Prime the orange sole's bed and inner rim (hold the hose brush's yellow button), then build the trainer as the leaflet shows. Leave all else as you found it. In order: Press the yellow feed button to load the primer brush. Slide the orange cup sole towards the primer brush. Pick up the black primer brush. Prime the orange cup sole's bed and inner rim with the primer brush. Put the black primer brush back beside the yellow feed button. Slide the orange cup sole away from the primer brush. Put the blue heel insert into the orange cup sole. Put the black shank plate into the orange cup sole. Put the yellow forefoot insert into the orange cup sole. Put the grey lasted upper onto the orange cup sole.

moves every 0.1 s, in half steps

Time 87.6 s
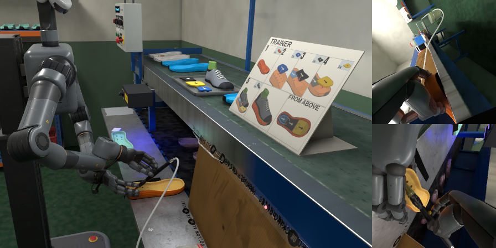C519 R467657551581551471525515596010t517534623i525562624m506559624r487552619e389593468 L448678559595517526472510596083t521484624i529396624m506373620r480376614e369627641

R497500486e501484490
R493500476
R493500478
R500500496
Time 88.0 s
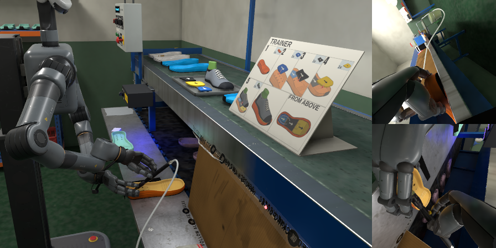C519 R466657547581551471525515596010t517534623i525562624m506559624r487552619e388589465 L448678559595517526472510596083t521484624i529396624m506373620r480376614e369627641

R507500514
R507500524
R507500524
R505500516
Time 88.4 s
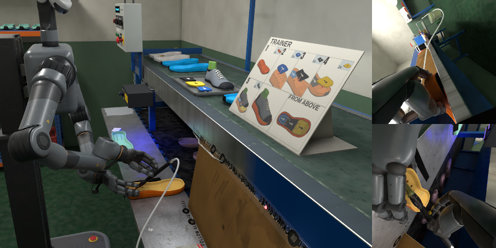C519 R467657551581551471525515596010t517534623i525562624m506559624r487552619e390593468 L448678559595517526472510596083t521484624i529396624m506373620r480376614e369627641

R502500506m500491496r500502501
Rr500501500
Rr500502501
hold
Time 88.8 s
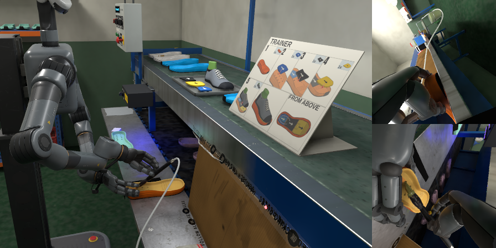C519 R467657552581551471525515596010t517534623i525562624m506559624r487553620e390593468 L448678559595517526472510596083t521484624i529396624m506373620r480376614e369627641

Rr500499500
Rr500500499
hold
hold
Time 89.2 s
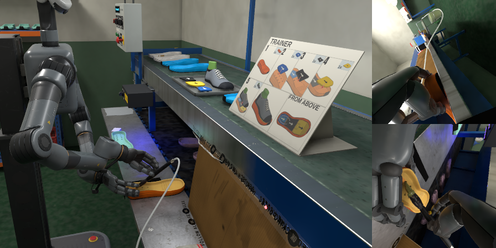C519 R467657552581551471525515596010t517534623i525562624m506559624r487553619e390593468 L448678559595517526472510596083t521484624i529396624m506373620r480376614e369627641

Rr500498499
R498500500
R492500496
R486500493
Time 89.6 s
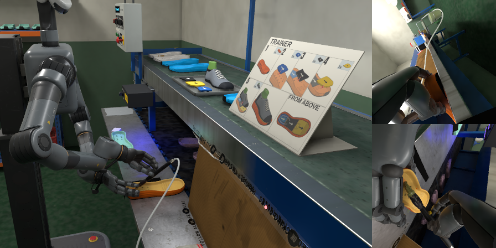C519 R466657551581551471525515596010t517534623i525562624m506559624r487552619e389593468 L448678559595517526472510596083t521484624i529396624m506373620r480376614e369627641

R484500491
R486500491
R489500489
R491500484
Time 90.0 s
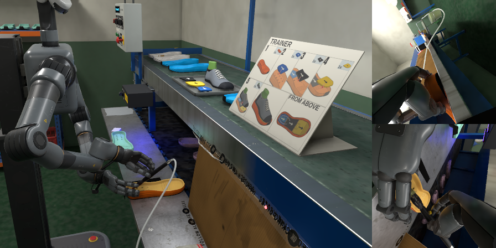C519 R463657549581551471525515596010t517534623i525562624m506559624r487552618e387591466 L448678559595517526472510596083t521484624i529396624m506373620r480376614e369627641

R493500482
R495500484
R500500498
R505500516
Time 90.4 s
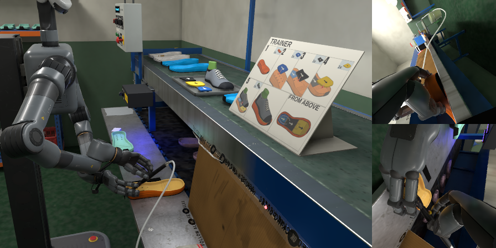C519 R462657546581551471525515596010t517534623i525562624m506559624r487552618e386588465 L448678559595517526472510596083t521484624i529396624m506373620r480376614e369627641

R507500526
R507500522
R502500506
R495500486
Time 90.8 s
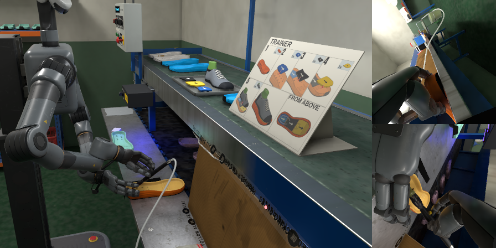C519 R464657550581551471525515596010t517534623i525562624m506559624r487552618e387592467 L448678559595517526472510596083t521484624i529396624m506373620r480376614e369627641

R493500476
R493500478
R500500496
R505500514
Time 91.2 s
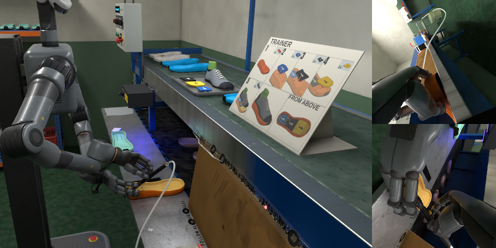C519 R462657546581551471525515596010t517534623i525562624m506559624r487552618e386589465 L448678559595517526472510596083t521484624i529396624m506373620r480376614e369627641

R507500524
R507500522
R503500514
hold
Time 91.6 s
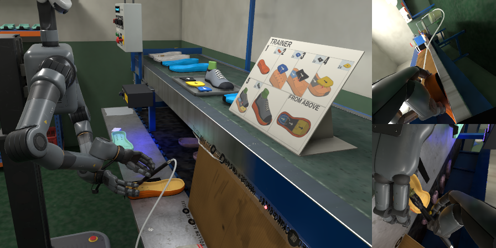C519 R464657551581551471525515596010t517534623i525562624m506559624r487552618e387593467 L448678559595517526472510596083t521484624i529396624m506373620r480376614e369627641

hold
hold
hold
R508482502e514492497
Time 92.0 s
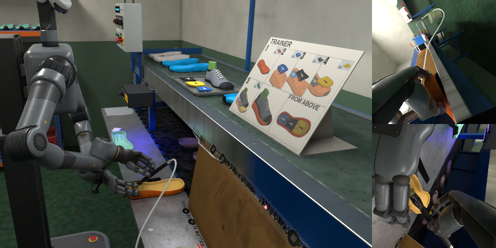C519 R464657551581551471525515596010t517534623i525562624m506559624r487552618e387593467 L448678559595517526472510596083t521484624i529396624m506373620r480376614e369627641

R518466503500504500500
R526466495502516502500
R529476484504528506500
R529486480504534508500
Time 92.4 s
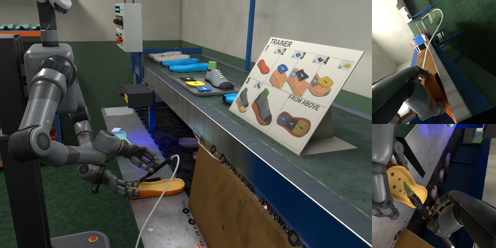C519 R468652549576554463535514592010t517534623i525562624m506559624r487552618e389593468 L448678559595517526472510596083t521484624i529396624m506373620r480376614e369627641

R527492479504536508500
R525496477506536506500
R525498477506536506500
R521502477508536508500
